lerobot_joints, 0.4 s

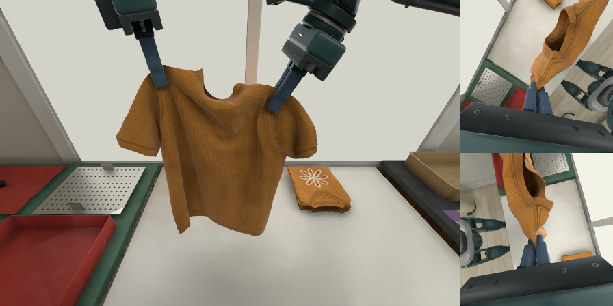R joints 124 36 -97 88 -50 81 -36, 466 -80 1223, 4 44 -90, 100 -1 4, 4. L joints 124 28 -88 79 -64 105 -12, 467 119 1267, 9 -10 -99, -93 -37 -5, 3. Torso joints 413. Base. Head 0 35. Camera 117 0 1358, 82 0 -57, 0 -100 0
{"right_j1.pos": 123.7, "right_j2.pos": 35.6, "right_j3.pos": -97.3, "right_j4.pos": 87.7, "right_j5.pos": -49.6, "right_j6.pos": 81.0, "right_j7.pos": -35.9, "right_grip.pos": 4, "left_j1.pos": 124.2, "left_j2.pos": 28.0, "left_j3.pos": -87.6, "left_j4.pos": 78.6, "left_j5.pos": -63.9, "left_j6.pos": 105.5, "left_j7.pos": -12.3, "left_grip.pos": 3, "t1.pos": 412.5, "forward.pos": 0.0, "left.pos": 0.0, "turn_left.pos": 0.0, "pan.pos": -0.1, "tilt.pos": 35.0}

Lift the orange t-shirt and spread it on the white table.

{"right_j1.pos": 128.5, "right_j2.pos": 29.0, "right_j3.pos": -99.8, "right_j4.pos": 80.8, "right_j5.pos": -51.0, "right_j6.pos": 92.5, "right_j7.pos": -36.0, "right_grip.pos": 5, "left_j1.pos": 126.3, "left_j2.pos": 28.0, "left_j3.pos": -92.1, "left_j4.pos": 77.1, "left_j5.pos": -60.0, "left_j6.pos": 105.6, "left_j7.pos": -27.1, "left_grip.pos": 5, "t1.pos": 412.2, "forward.pos": 0.2, "left.pos": 0.0, "turn_left.pos": 0.0, "pan.pos": 0.0, "tilt.pos": 35.0}
